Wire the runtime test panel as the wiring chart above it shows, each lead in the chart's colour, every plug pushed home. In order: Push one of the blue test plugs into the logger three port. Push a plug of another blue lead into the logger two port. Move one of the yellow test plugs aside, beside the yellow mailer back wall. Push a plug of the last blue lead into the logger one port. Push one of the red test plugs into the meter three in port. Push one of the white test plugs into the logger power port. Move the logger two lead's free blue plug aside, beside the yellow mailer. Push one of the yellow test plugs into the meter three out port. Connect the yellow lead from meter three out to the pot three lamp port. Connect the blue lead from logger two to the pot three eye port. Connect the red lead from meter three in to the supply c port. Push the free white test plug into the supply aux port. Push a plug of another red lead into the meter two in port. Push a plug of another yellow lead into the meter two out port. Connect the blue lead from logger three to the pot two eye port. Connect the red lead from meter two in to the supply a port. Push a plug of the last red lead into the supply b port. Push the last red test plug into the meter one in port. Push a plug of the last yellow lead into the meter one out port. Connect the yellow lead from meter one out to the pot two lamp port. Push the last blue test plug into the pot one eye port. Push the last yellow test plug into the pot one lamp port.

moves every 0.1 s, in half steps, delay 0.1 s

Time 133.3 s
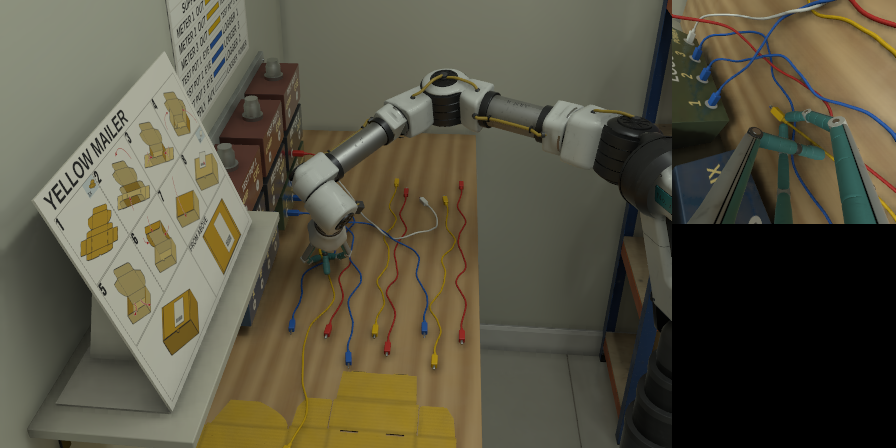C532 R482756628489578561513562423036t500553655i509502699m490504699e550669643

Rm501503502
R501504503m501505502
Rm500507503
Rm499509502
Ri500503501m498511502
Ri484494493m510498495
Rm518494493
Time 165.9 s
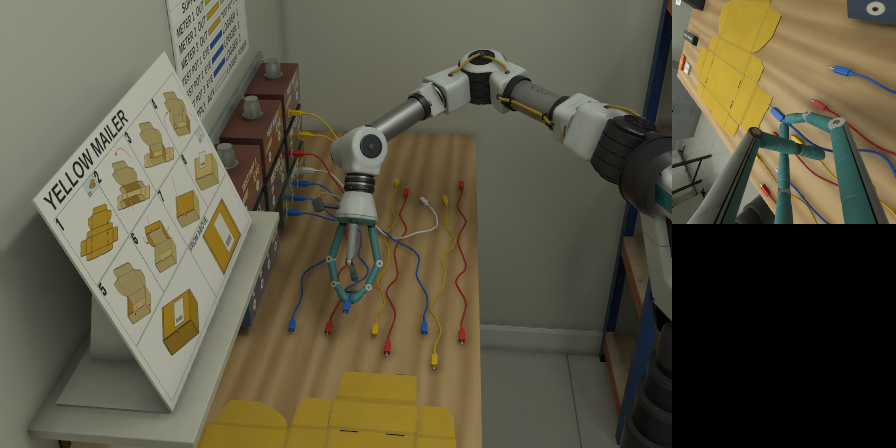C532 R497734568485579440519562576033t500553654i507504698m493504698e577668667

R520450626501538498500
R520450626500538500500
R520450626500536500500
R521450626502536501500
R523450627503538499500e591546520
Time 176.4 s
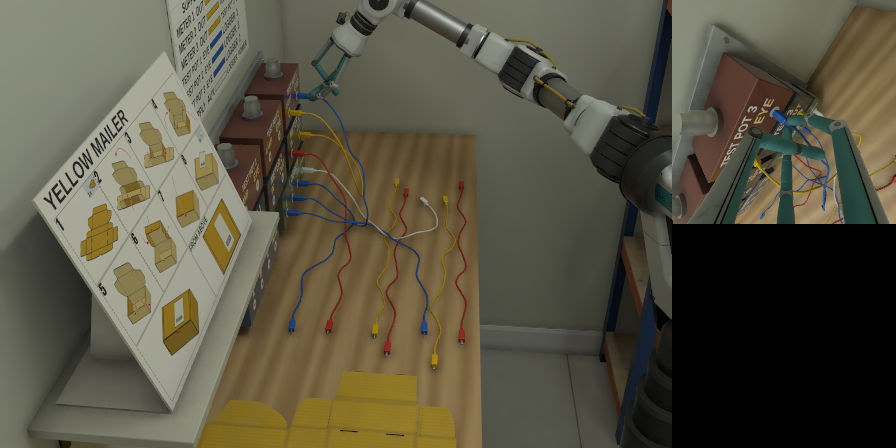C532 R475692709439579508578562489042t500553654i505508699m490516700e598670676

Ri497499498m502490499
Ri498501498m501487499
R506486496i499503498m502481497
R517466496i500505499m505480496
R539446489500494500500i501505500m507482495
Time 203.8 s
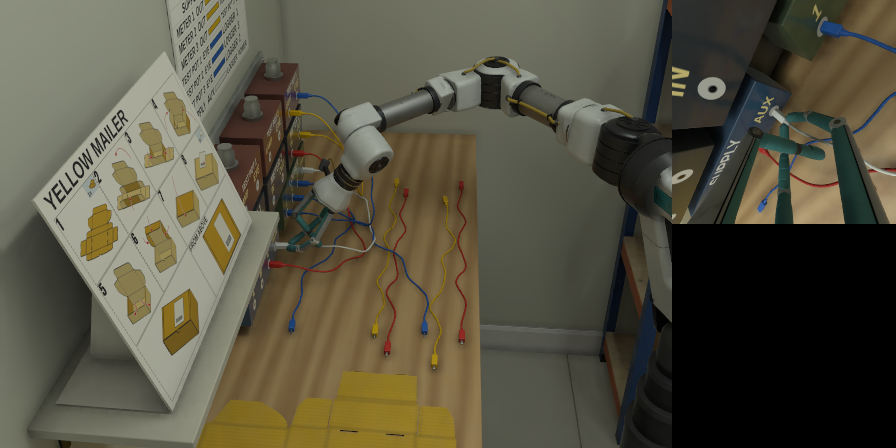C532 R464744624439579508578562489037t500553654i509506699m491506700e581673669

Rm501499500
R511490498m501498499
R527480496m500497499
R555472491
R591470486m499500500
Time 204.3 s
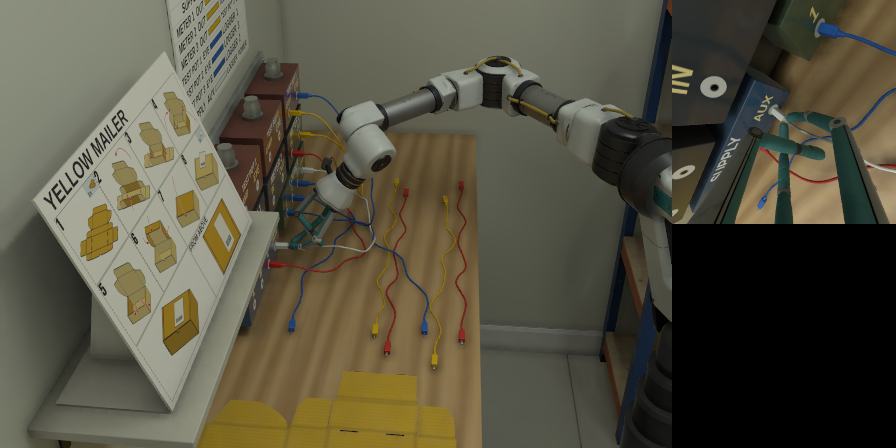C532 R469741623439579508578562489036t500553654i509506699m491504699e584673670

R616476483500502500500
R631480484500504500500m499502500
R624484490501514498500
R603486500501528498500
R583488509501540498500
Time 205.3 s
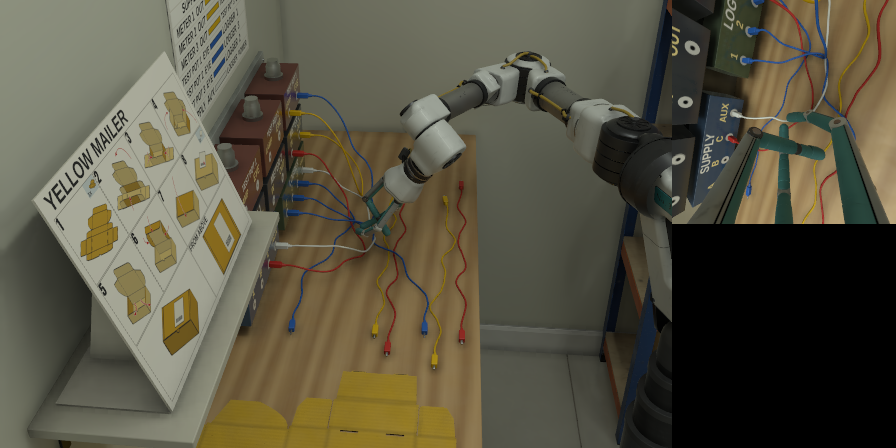C532 R505736630447579532567562458037t500553654i509506699m490505699e599674676

R533490558501550498500
R531492557501550498500
R531496559503550499500
R531498559502550501500
R530500561502550501500
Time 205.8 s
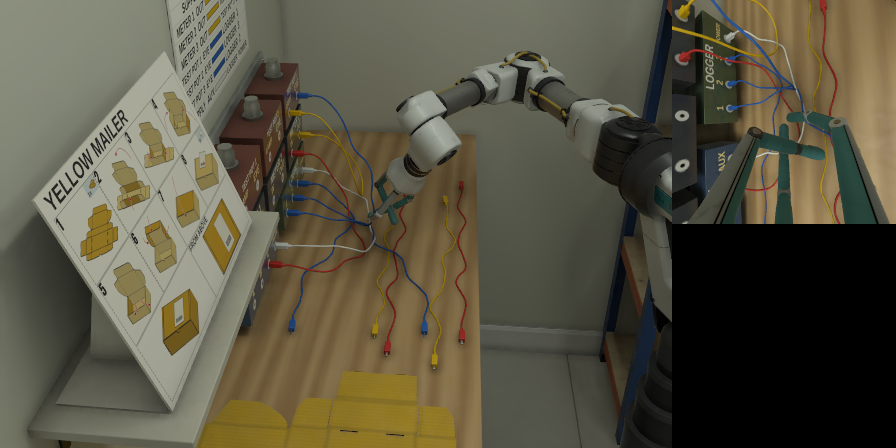C532 R512736644463579549548562437037t500553654i509506699m490505699e598673676

R530502561500550500500
R530504561500550500500
R530508561500550500500
R529510563503550499500
R529512563503550499500
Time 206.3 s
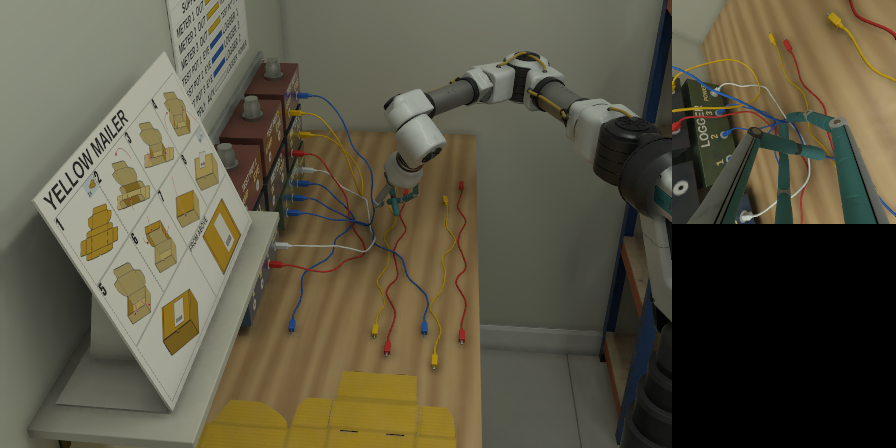C532 R520738659485579560520562424037t500553654i509506699m490505699e598673676

R527514562502548501500
R527514562500548500500
R529514563500546500500
R530514561500540500500
R525512551502530501500
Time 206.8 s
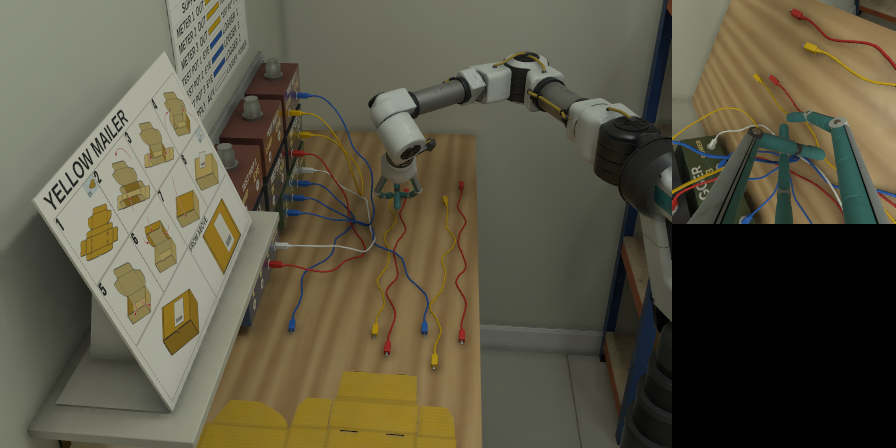C532 R527741673505579561494562421037t500553654i509506699m490505699e598674676

R518506535502518501500
R511502517e506506502
R504498506500504500500e504506501
Re502506501
hold
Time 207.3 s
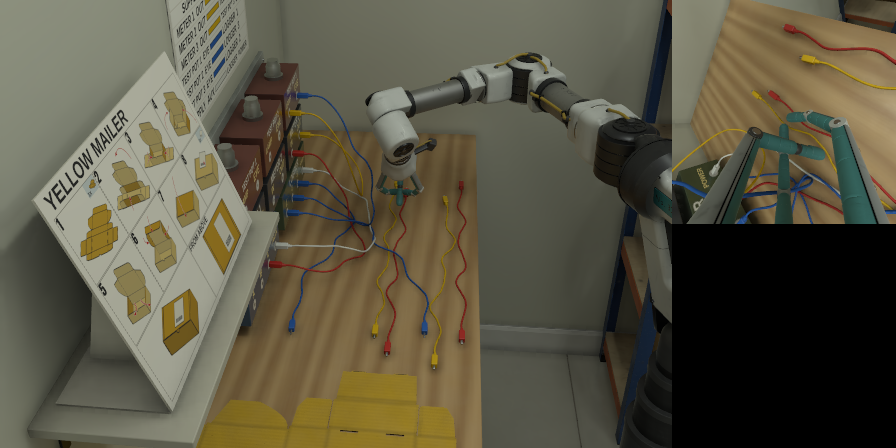C532 R529742676509579561489562422037t500553654i509506699m490505699e600674677

hold
hold
R511518528500498500500e519488505
R518536559
R527552586500498500500
R528556588
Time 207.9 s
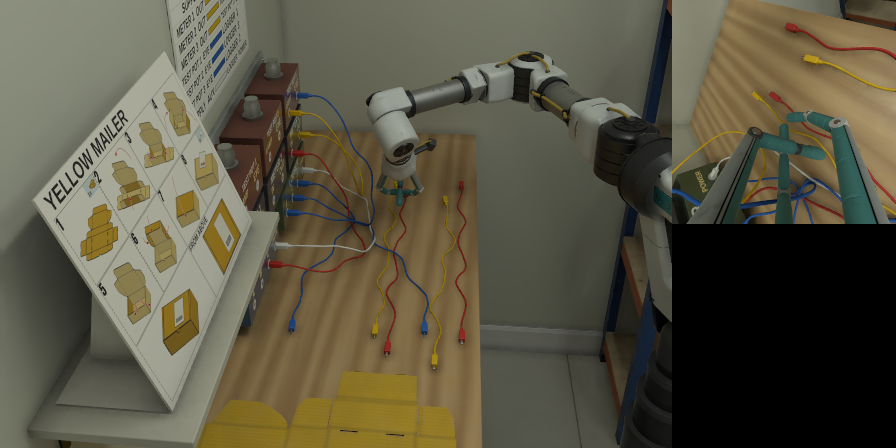C532 R530746682509579561490562422037t500553654i509506699m490505699e604673678

R518554565
R513546537
R507532516
R505518504
R503506499499498502500m500501501
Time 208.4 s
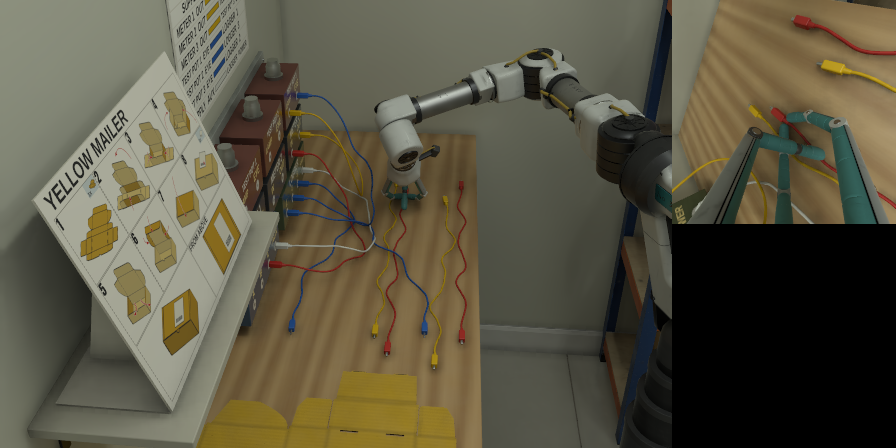C532 R533756693508579561490562422035t500553654i509503698m491503698e608673679

Ri501504503m499504503
Ri502507504m499507504
Ri502510504m499510504
Ri503513504m498512504
Ri503515503m497515503
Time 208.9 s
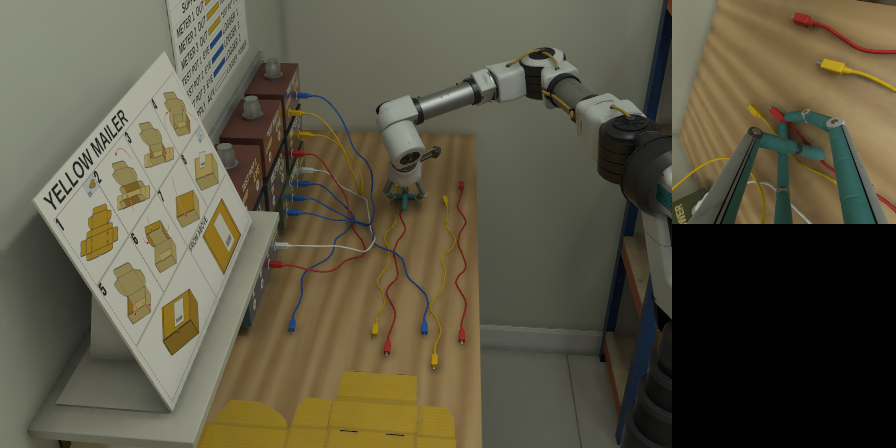C532 R533756693507579561490562422035t500553654i509503700m491503700e608673679

Ri483498494m516498494
Ri483497493m517497493
Rm516497494
Ri487501496m513501496
hold
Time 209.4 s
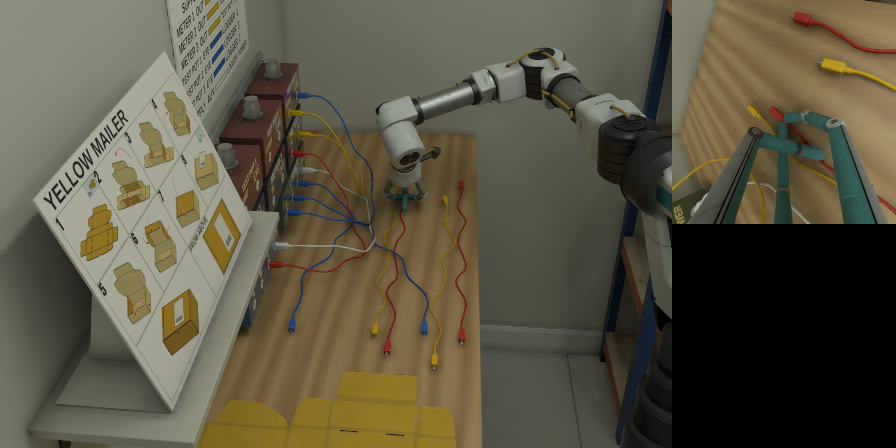C532 R533756693507579561490562422032t500553654i507502698m493502698e608673679

Ri488502497
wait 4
R504480500
R503458499500498500500
R501428492500488500500
R498412482500474500500i486498495m514498495e538500506
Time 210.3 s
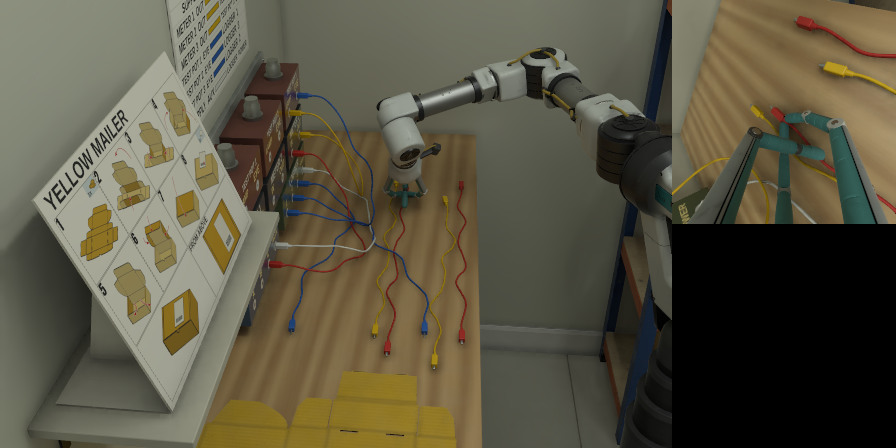C532 R533751693506579561492561421033t500553654i507504699m493504699e610672679

R493412463500462500500
R487424446502456501500i485498494m515498494
R478440429503454499500
R473452421503452499500i484498494
R472458418500452500500
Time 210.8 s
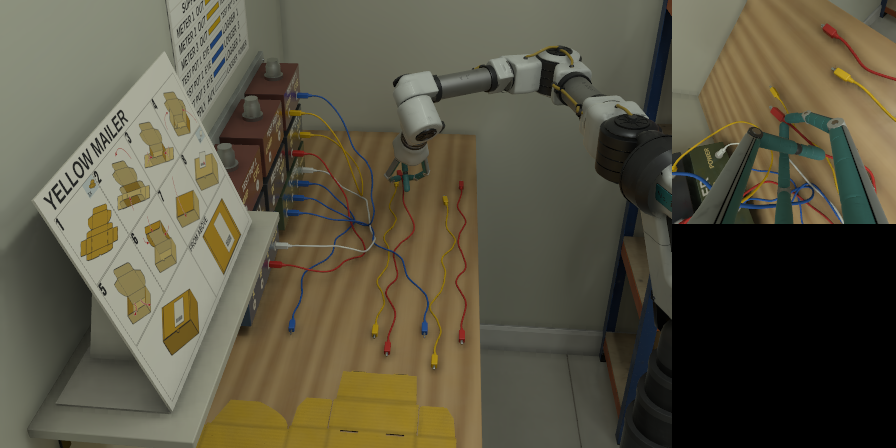C532 R528737682487579561516562423033t500553654i507504699m493504699e616672680

R473462416500452500500
R471462416500452500500
R471464416500452500500
R471464416500452500500
R470464417500452500500
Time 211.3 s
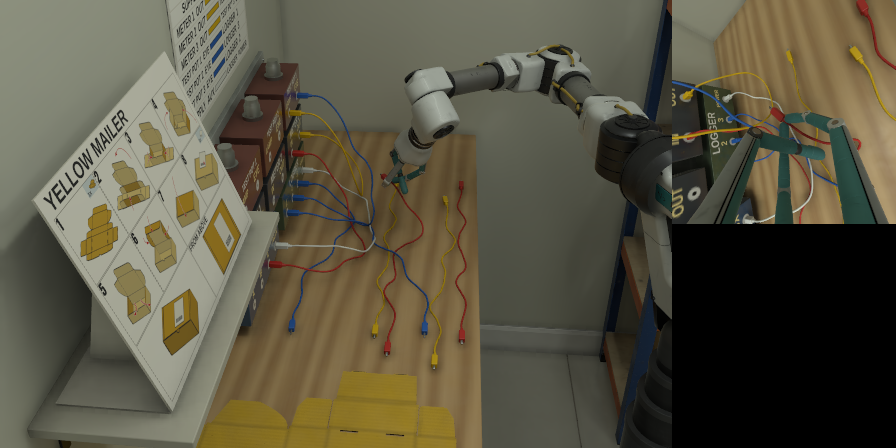C532 R520729664467579553542562433033t500553654i507504699m493504699e615671680

R470464417500450500500e494508500
R468464417498450499500
R469462419497450501500
R469464419499452502500
R469464419500452500500
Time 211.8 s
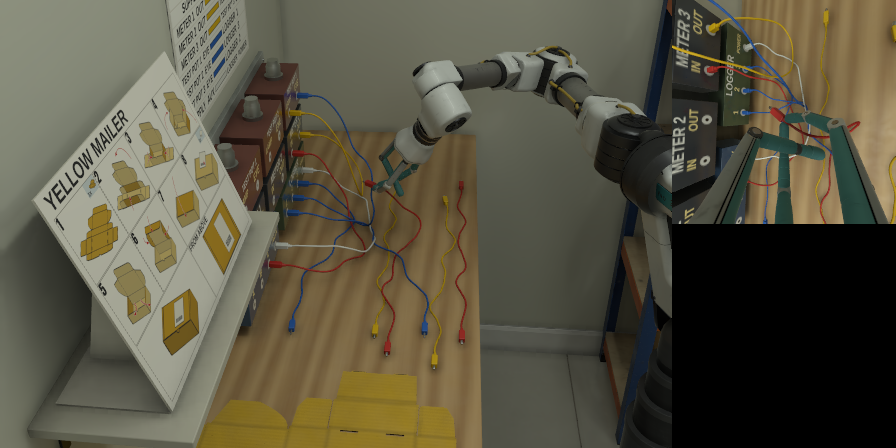C532 R511721644450579536564562454033t500553654i507504699m493504699e612672679

R467464419500452500500
R460464422500452500500
R453468428499452502500
R439476442499450502500
R424486459499452502500
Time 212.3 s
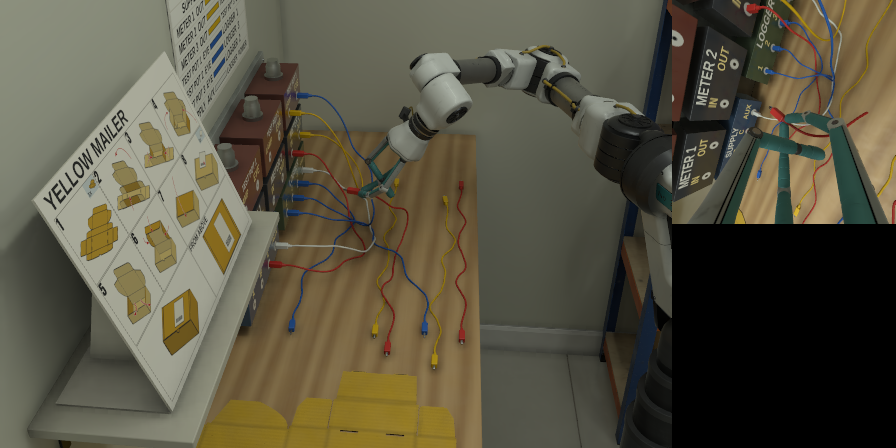C532 R502716629441579519575562477033t500553654i507504699m493504699e606671678

R403496479500464500500
R388506495500478500500
R384512506
R395512511
R428508508
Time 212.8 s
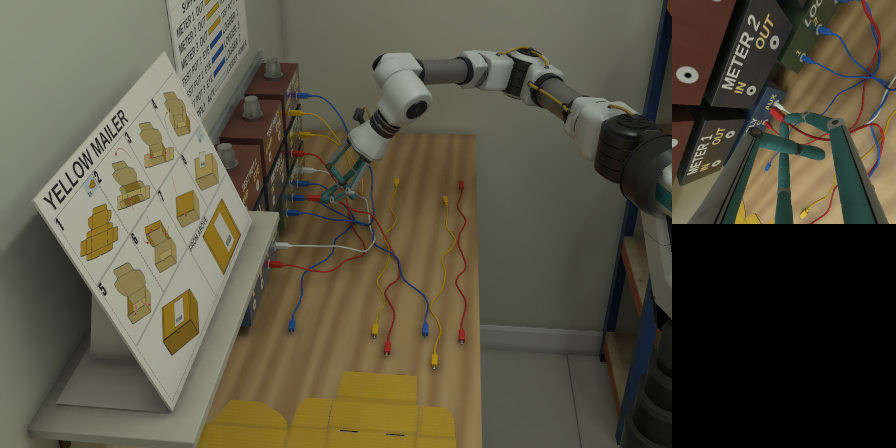C532 R477718628440579508579561490033t500553654i507504699m493504699e594671675

R460502504
hold
R498496499499500502500
hold
hold
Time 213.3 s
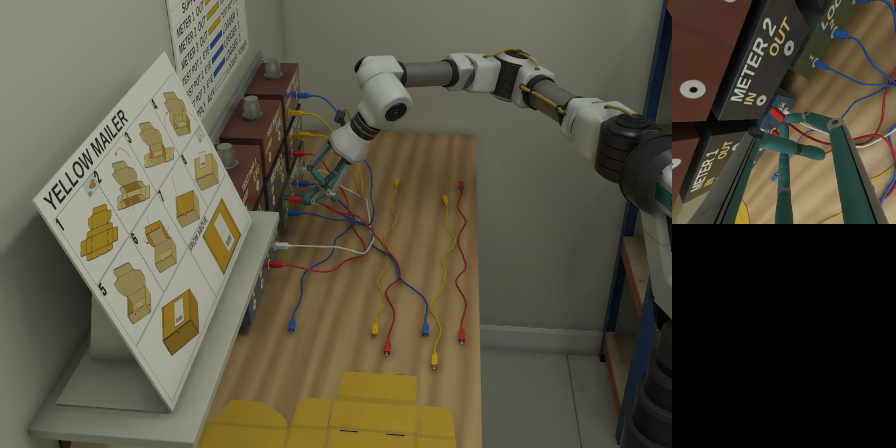C532 R474718628439579508578561490033t500553654i507504699m493504699e590671673

hold
R487496499
R474494501
R468498500
R474502496
R482504497501502503500
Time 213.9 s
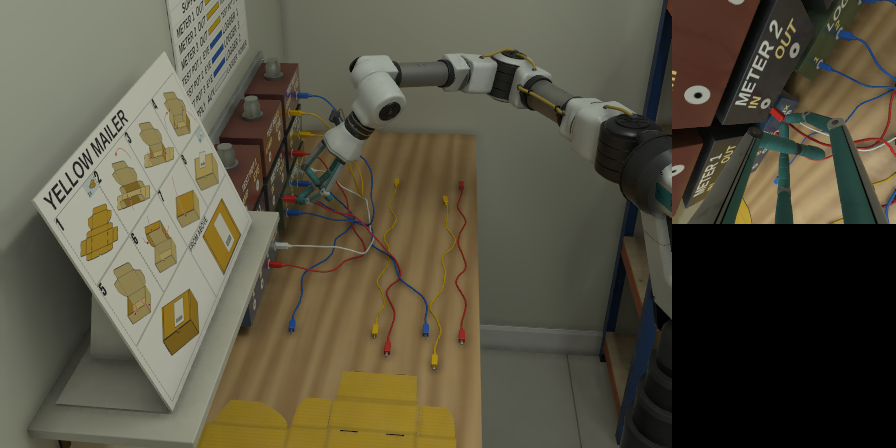C532 R469718628439579508578561489033t500553654i507504699m493504699e587671672

R484504498
R486496499
R487488501
hold
R493490502
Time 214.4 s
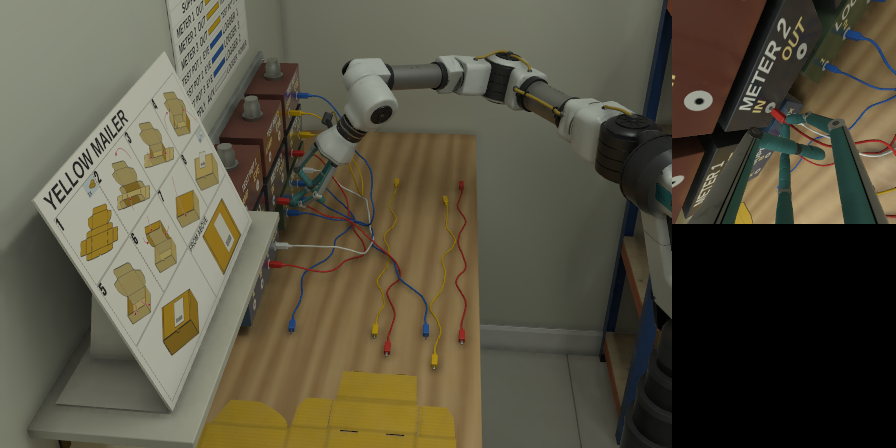C532 R466718628439579509578562489036t500553654i506507699m493507699e585671671

hold
hold
hold
R494492500
R487488501
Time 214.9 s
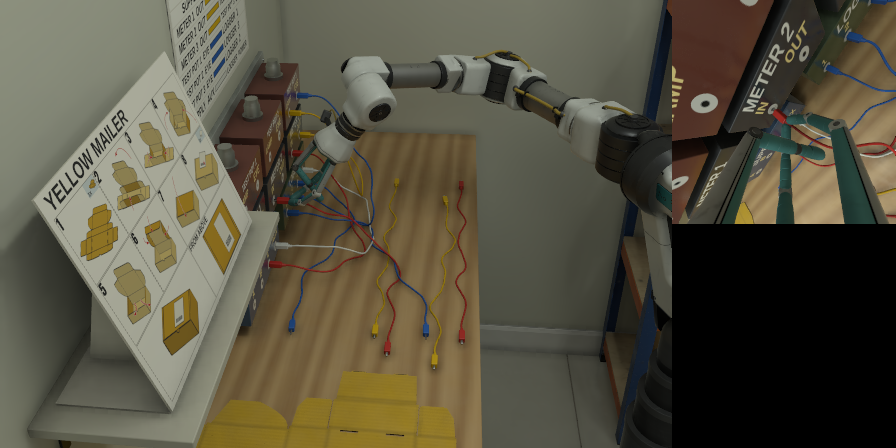C532 R466718628439579509578562489036t500553654i506508699m493508699e584671671

R478486502
R471486502
R469486503
R469486503
R475492503i485487494m515488494
